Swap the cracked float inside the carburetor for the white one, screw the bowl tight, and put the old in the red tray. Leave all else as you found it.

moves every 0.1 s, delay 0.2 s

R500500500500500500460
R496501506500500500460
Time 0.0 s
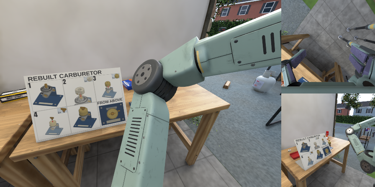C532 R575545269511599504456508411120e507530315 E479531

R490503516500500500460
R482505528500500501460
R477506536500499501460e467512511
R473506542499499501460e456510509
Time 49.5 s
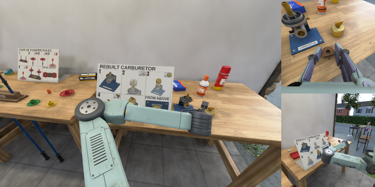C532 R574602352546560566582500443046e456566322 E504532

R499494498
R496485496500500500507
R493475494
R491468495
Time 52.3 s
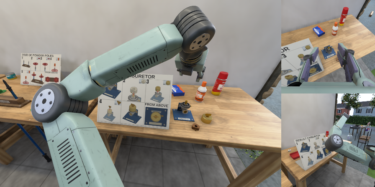C532 R550542357539567564585500448058e447542306 E504532

hold
hold
hold
hold
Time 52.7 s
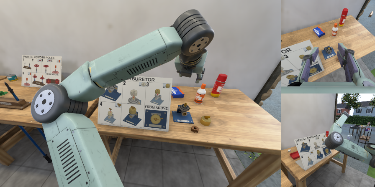C532 R550543357539567564585500448058e446543306 E504532

hold
B502503500
B506508500
B510513500
B513517500
B516521500
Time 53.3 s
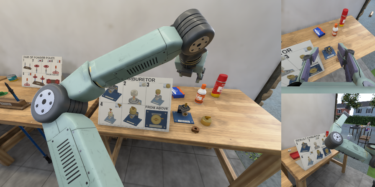C532 R550543357539567564585500448058e445543307 E504532

B519525500
B522529500
B524533500
B526535500
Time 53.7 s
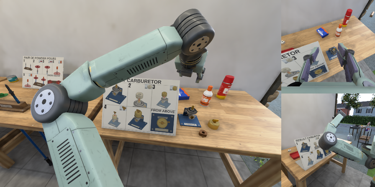C532 R550543357539567564585500448058e444543308 E504532

B528537501
B530540501
B532542500
B533544500
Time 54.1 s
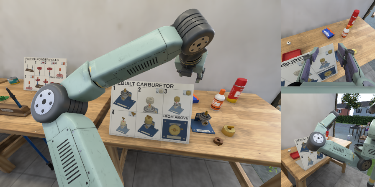C532 R550543357539567564585500448058e444543308 E504532

B532543500
B533544500
B532543500
B532543500
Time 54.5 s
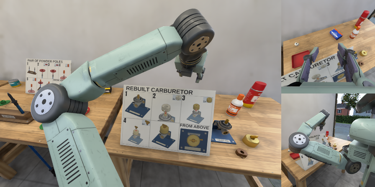C532 R550543357539567564585500448058e444543308 E504532

B531541500
B530539500
B528537501
B525533501
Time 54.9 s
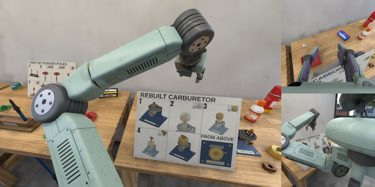C532 R550543357539567564585500448058e444543308 E504532

B522530500
B519526500
B517523500
B515519500
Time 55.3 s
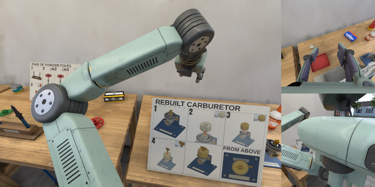C532 R550543357539567564585500448058e445543307 E504532

B511514500
B507510500
B503505500
hold
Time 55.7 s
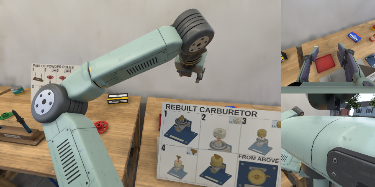C532 R550543357539567564585500448058e446543306 E504532

hold
hold
hold
R500501502
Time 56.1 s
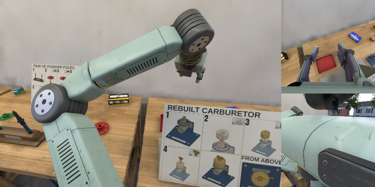C532 R550543357539567564585500448058e446543306 E504532

R499508510498501502500
R498516520495501503500
R498525530493502505500
R498531536492503506500
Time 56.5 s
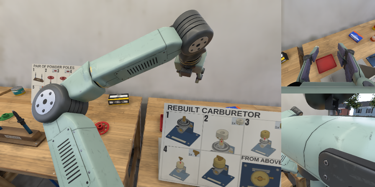C532 R549545360538569562585500447058e447544308 E504532

R497535538491503506500
R497537538490503507500
R497539537490503508500
R497540536491503508500
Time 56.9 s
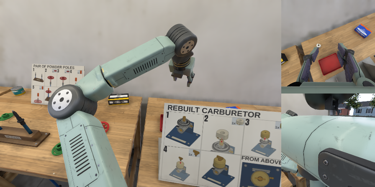C532 R548559376534579551583501444058e453549315 E504532

R497541533491503507500
R497543532491503507500
R498545530491503506500
R498545527491502506500
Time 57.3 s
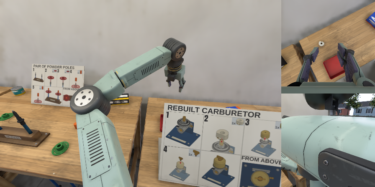C532 R547577391526590536580501440058e463555322 E504532

R498546524492502507500
R498545521492503507500
R499540516493502506500
R499530511495501504500
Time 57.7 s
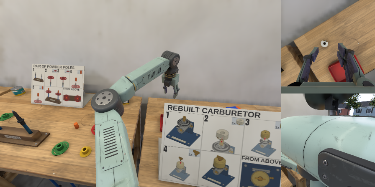C532 R546596402518596523577500436058e474562328 E504532

R500515505498501502500
hold
R500500500
hold
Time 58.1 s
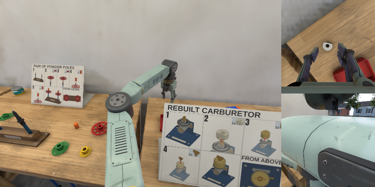C532 R546607406514598515576500435058e479565330 E504532

hold
R500508501498501502496
R500517503496502503500
R501522503496503504500
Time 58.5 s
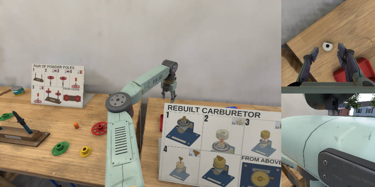C532 R546608407513598515575500434056e480565331 E504532

R501521503496502504500
R501516502
R501513501
R501512501
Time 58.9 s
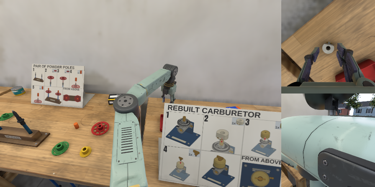C532 R546617408509599509573500432054e485569332 E504532

R501510501500501500500
hold
R500501500
R500500500500500500460
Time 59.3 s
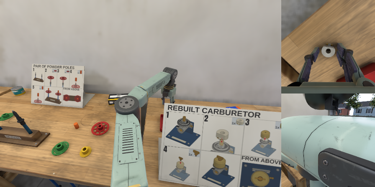C532 R547621408509599509573500431054e485571333 E504532

R500500500500500500460
R500500500500500500460
R500500500500500500460
R500500500500500500460
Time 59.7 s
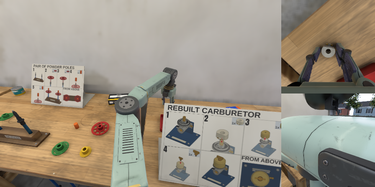C532 R547621408509599509573500431040e485571333 E504532

hold
hold
hold
hold
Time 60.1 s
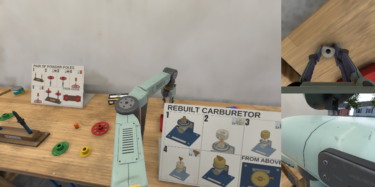C532 R547621408509599509573500431037e485571333 E504532

hold
R500490499
R501479499
R503469498501501499500
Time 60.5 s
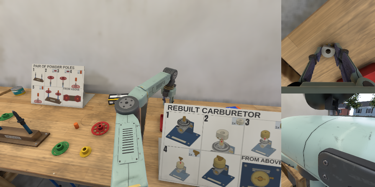C532 R547619408509599509573500431037e485570332 E504532

R506463496501504498500
R509458494503509496500
R514457492504513494500e496488496
R516457490505514493500
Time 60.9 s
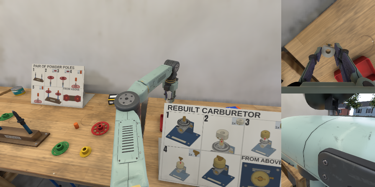C532 R549604406512599511568499427037e486563331 E504532

R517458489505514492500
R517457489505515492500
R516459489505514493500
R514466491504512494500
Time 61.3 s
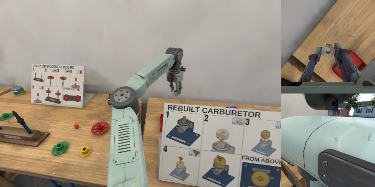C532 R556585402526596514550499414037e484558330 E504532

R511473493503510495500
R506485497
hold
R501501500500500499500
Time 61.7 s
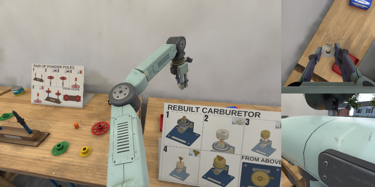C532 R561573399534593514538500408037e485554329 E504532

hold
hold
hold
Re499491498
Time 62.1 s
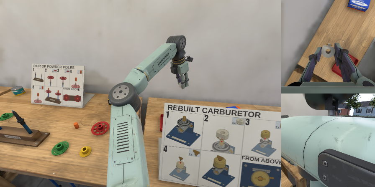C532 R561573399535593514538500408037e484554329 E504532

R500500500e496481493
Re497476491
Re498476490
Re500477490
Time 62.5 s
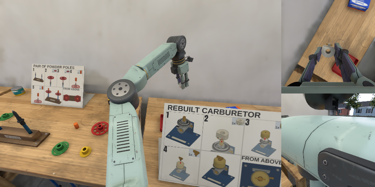C532 R561574399535593514538500408037e483548327 E504532

Re502478490
Re503480490
hold
hold
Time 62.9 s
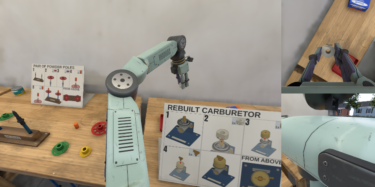C532 R561573399535593514538500408037e484538322 E504532

hold
hold
B498497500
B496493500
B493489500
